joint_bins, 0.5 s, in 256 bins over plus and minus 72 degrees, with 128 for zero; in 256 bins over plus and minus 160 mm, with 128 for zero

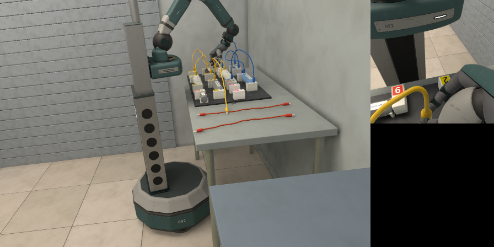R joints -4 30 114 72 -116, 363 -17 989, -23 -56 -80, -69 67 -27, 2, tips 15 35 124, 16 59 124, 6 45 63. Torso joints 685. Base. Camera -178 -1699 1371, 17 91 -39, 97 -22 -10

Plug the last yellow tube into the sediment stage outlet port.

93 141 135 125 121 2 128 128 128 128 128 128 128 128 128 128 128 128 128
